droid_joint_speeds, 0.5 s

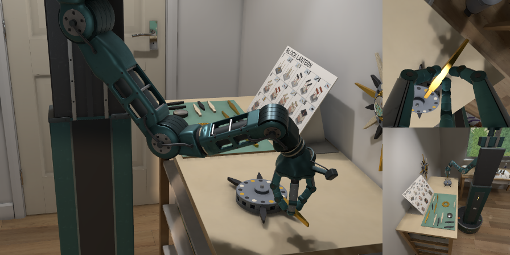R joints -57 33 83 25 -84 142, 327 458 80, 1 0 -100, 15 -99 0, 17, tips 0 -20 152, 13 7 152, -14 8 152. Torso joints 724. Base. Camera 1344 -32 742, -90 21 -39, 22 98 2

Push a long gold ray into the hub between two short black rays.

[0.00, -0.07, -0.23, 0.02, 0.26, -0.11, 0.91, 0.000, 0.000, 0.000, 0.000, 0.000, -0.002, 0.000, 0.000, 0.000, 0.000, 0.000, 0.000, 0.000]
